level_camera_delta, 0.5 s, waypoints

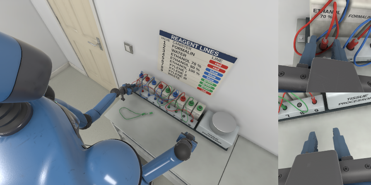R 247 859 263, 42 74 52, 78 0 -62, 34. L -91 984 747, 66 47 59, 66 0 -75, 33. Base. Camera 1065, -5 82 57, 100 6 0

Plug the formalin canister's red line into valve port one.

R479512524484481487503 L477466481 B500500500
